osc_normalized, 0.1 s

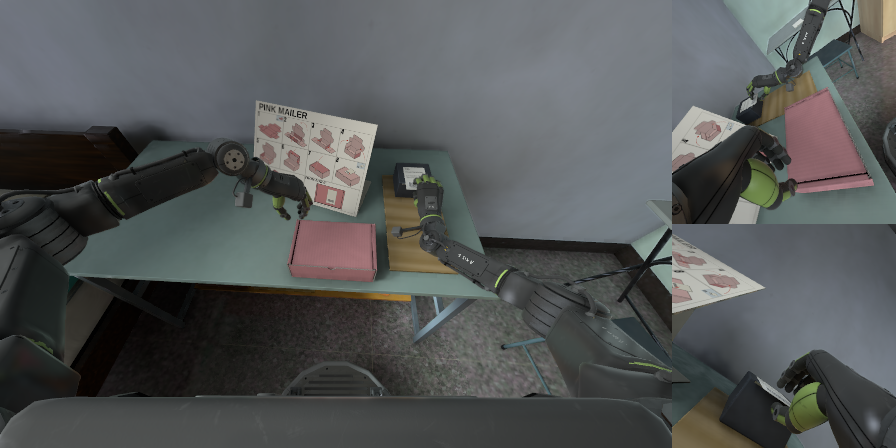R 675 -267 870, 86 -5 -51, 51 -1 86, 21, tips 15 30 124, 21 65 125, 4 67 125, -12 67 122, -27 69 109. L 503 111 942, 0 1 -100, -26 96 1, 20, tips 15 -29 124, 21 -64 125, 4 -64 125, -12 -65 122, -28 -67 109. Base. Head 0 53. Camera 99 0 1434, 60 0 -80, 0 -100 0

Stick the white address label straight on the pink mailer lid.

[0.002, 0.001, -0.005, 0.000, 0.000, 0.000, 0.64, -0.001, 0.033, -0.004, 0.000, -0.033, -0.001, 0.000, -0.025, -0.001, 0.000, -0.031, 0.000, 0.000, -0.030, 0.000, 0.000, 0.000, 0.000, 0.000, 0.000, 0.000, 0.58, 0.000, 0.000, 0.000, 0.000, 0.000, 0.000, 0.000, 0.000, 0.000, 0.000, 0.000, 0.000, 0.000, 0.000, 0.000, 0.000, 0.000, 0.000, 0.000, 0.000]
